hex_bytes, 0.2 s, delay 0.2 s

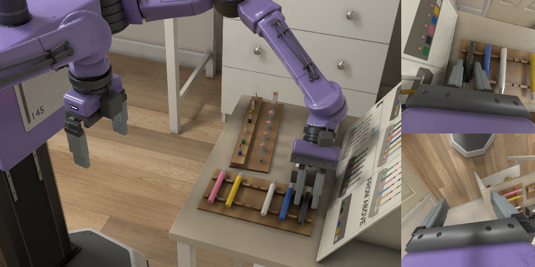R -178 620 744, 0 100 0, 52 0 85, 94. L 216 833 806, -20 76 -61, -95 0 32, 25. Base. Camera 856, 0 63 78, 100 1 0

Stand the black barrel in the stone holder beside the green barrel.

8008008008008008000007FE7F77FF800800800FFF800800800
